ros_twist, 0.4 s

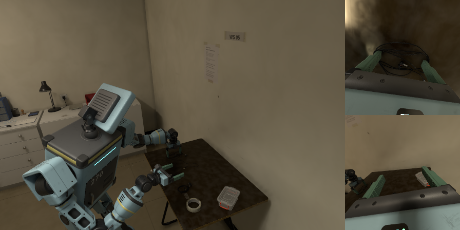R 456 194 305, 53 85 -8, 85 -53 0, 100. L 190 749 12, -2 2 -100, 66 76 0, 109. Camera 886 -737 1084, -38 84 -39, 92 39 -7

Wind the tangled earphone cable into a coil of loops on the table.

right_twist: {linear: {x: 0.000, y: 0.000, z: 0.000}, angular: {x: 0.00, y: 0.00, z: 0.00}}
right_gripper: {position: 0.100}
left_twist: {linear: {x: 0.000, y: 0.003, z: 0.002}, angular: {x: -0.03, y: -0.02, z: -1.47}}
left_gripper: {position: 0.109}
